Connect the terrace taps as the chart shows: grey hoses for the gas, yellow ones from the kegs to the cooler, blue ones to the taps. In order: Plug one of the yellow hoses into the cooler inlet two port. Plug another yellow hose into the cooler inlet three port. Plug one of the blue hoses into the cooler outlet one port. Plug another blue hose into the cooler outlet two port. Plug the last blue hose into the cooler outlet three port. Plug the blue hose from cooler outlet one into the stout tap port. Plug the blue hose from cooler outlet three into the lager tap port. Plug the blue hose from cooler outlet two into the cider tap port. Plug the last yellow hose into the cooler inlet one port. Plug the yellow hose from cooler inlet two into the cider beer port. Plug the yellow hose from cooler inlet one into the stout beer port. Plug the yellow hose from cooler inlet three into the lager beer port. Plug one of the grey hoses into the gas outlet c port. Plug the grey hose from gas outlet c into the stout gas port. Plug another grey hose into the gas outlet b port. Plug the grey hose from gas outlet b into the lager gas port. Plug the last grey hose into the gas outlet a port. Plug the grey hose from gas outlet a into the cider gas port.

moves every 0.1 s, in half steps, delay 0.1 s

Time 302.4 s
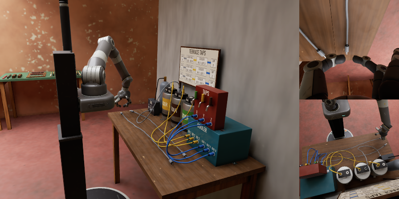C516 R439654716481597518409490459019t500478658i530625657m500520660r470625656e423513645

hold
hold
hold
R500512498
R500526498500500498500
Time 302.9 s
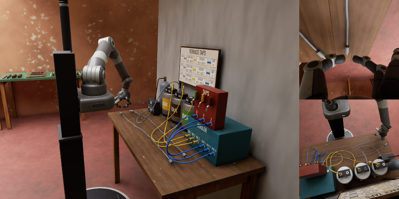C516 R439656716481596519409490460019t500478658i530625657m500520660r470625656e423514646

R500546500500500496500
R500556500500500496500
R500554498500500496500
R502544500
R500534498
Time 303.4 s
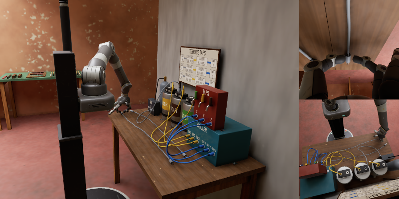C516 R439669716484597518409492460019t500478658i530625657m500520660r470625656e423522649

R502524500
R500512500
hold
hold
R502500494
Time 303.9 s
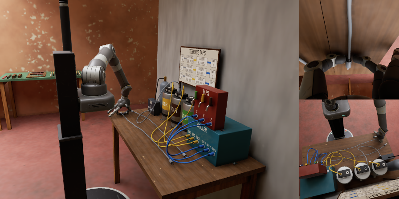C516 R439673716484597518409493460018t500479657i530625657m500520660r470625656e423527651

R504500490
R504500490t500499501
R502502492
R502502494
hold
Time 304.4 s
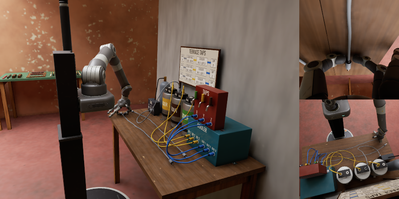C516 R440673714484597519409493460018t500478657i530625657m500520660r470625656e424525650

hold
Rt500499502
Rt500503501m500495500
Rt500504501
Rt500504500m500495500
Rt500504500m500495500
Rt500503500m500495500
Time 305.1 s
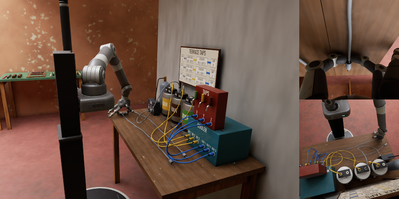C516 R441673714484597519409493460009t500482658i530625657m500515660r470625656e424525650

Rt500503500m500494499
Rt500504500m500494499
Rm500494499
Rt500502499i500499501m500494497r500499501
Rt500510494i500495504m500483489r500497503
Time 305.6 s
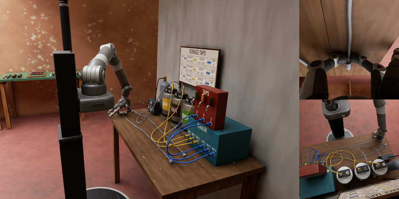C516 R441673714484597519409493460003t500484658i530625657m500511661r470625656e424525650

Rt500516490i500493506m500474482r500494505
Rt500518489i500493506m500472479r500492506
Ri500492506r500492506
Ri500492506m500474481r500492506
Rt500516490i500492506r500492505
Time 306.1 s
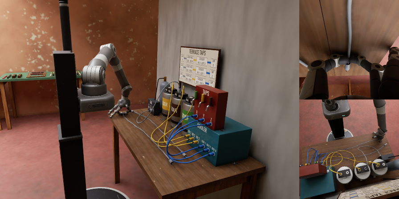C516 R440673714484597518409493460000t500487657i530617664m500507659r470616663e424525650

Rt500517489i500492505r500492505
Ri500492505r500492505
R502502500502500498500i500492505r500493504
R502500500i500492505r500493504
R504488500r500493504
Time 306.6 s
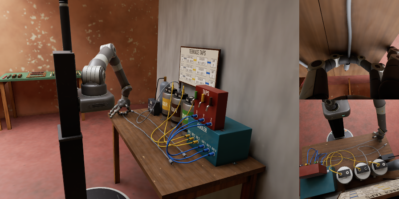C516 R440673714483597518409492460000t500487657i530614666m500506659r470604671e425525650

R504472502i500492505r500494503
R502452502i500492505r500494503
R498440500t500514491i500492505m500478485r500494503
R500444498t500511494i500492504m500483490r500494503
R500460500t500509495i500493504m500486492r500496502
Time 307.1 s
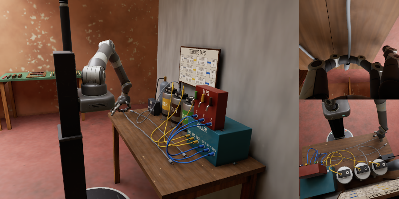C516 R440663714484597519409493460000t500487657i530603673m500506659r470595676e423518647

R500480500t500509495i500495502m500487492r500499501
Rt500509495i500496501m500487492r500501500
R500500500i500498500r500502499
Ri500499500
hold
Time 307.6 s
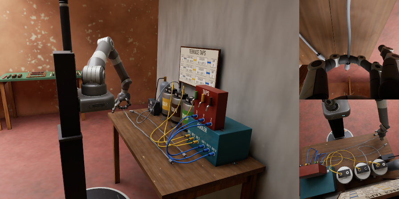C516 R440658714484597519409493460000t500487658i530594676m500507660r470593677e422514646

R500496500
R500480500
R502460502r500501500
R506430506500504502500
R510404514500512506500
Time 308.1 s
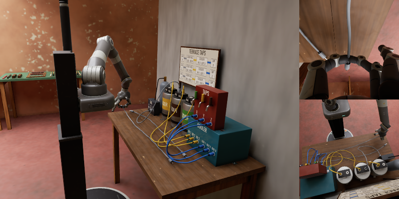C516 R440654714484597519409493460000t500486658i530594676m500507660r470594677e421511644

R522392532502522510500t500510494i500501500m500485491
R529390548504530512500t500511493m500483489
R535390556504536514500t500513492m500480487
R537392561504540516500t500515491m500478485
R541394561506542516500t500516489m500476482
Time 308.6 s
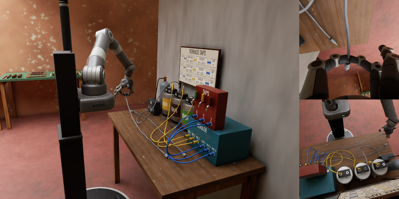C516 R446625724481595526403485481000t500487658i530595676m500506660r470595677e422500637

R541406557506544514500t500518488m500473480
R541440541500548510500
R542486521496552504500
R538542497490554494500i500499500
R534584476486552488500t500519487
